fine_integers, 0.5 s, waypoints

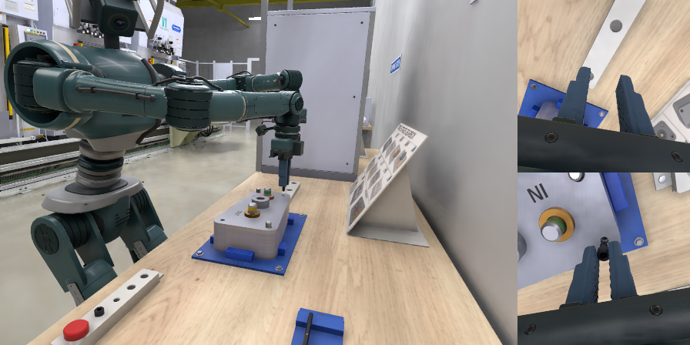R 497 75 115, 0 0 -100, 13 99 0, 12. L 461 288 184, 1 0 -100, 97 26 1, 28. Base. Camera 655 -733 338, -27 93 -24, 96 28 3
49741,7513,11473,-2025,-31319,49,1189,46093,28811,18449,19088,24878,87,2755,0,0,0

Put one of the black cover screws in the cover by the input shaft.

49828,7503,9736,-2029,-31317,45,37,46097,28822,18474,19089,24879,88,2755,-11,17,1
